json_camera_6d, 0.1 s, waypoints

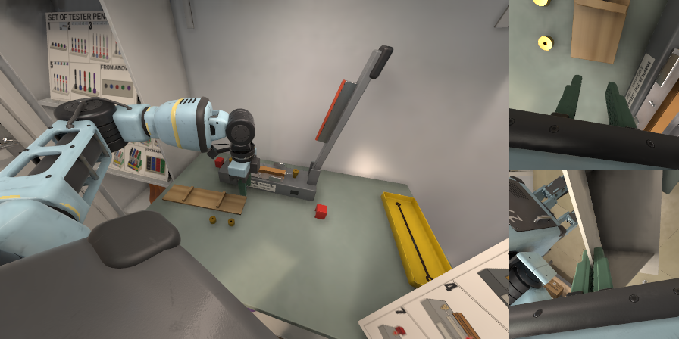R 398 204 72, -47 78 42, 82 21 53, 3. L -29 56 551, 2 77 64, 28 -62 74, 33. Base. Head 37 39. Camera 484, 0 -78 -63
{"right": {"position": [0.398, 0.204, 0.072], "rotation": [-0.327, -0.594, 0.735, 0.819, 0.210, 0.534], "gripper": 0.003}, "left": {"position": [-0.029, 0.056, 0.551], "rotation": [-0.960, -0.162, 0.230, 0.281, -0.616, 0.736], "gripper": 0.033}, "base": [0.000, 0.000, 0.000], "head": [0.641, 0.681]}

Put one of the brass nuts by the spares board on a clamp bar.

{"right": {"position": [0.398, 0.204, 0.071], "rotation": [-0.335, -0.592, 0.733, 0.815, 0.207, 0.541], "gripper": 0.000}, "left": {"position": [-0.088, 0.095, 0.534], "rotation": [-0.961, -0.161, 0.224, 0.275, -0.608, 0.745], "gripper": 0.033}, "base": [0.000, 0.000, 0.000], "head": [0.624, 0.672]}
